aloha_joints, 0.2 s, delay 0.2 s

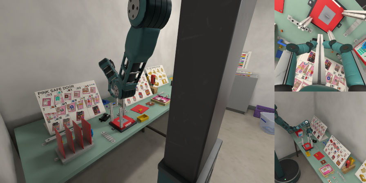R joints 13 23 93 -39 -100 -120, 491 -167 212, 0 0 -100, -7 100 0, 12, tips 0 -16 151, 13 8 151, -10 6 152. Torso joints 822. Base. Camera -194 337 559, 64 -68 -35, -73 -69 1
[0.230, 0.409, 1.624, -0.673, -1.744, -2.091, 0.08, 0.000, -0.016, 0.151, 0.013, 0.008, 0.151, -0.010, 0.006, 0.152, 0.822, 0.000, 0.000, 0.000]

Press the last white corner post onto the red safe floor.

[0.229, 0.413, 1.615, -0.673, -1.741, -2.087, 0.00, 0.001, -0.003, 0.145, 0.002, -0.005, 0.143, -0.002, -0.002, 0.146, 0.822, -0.102, 0.005, -0.096]
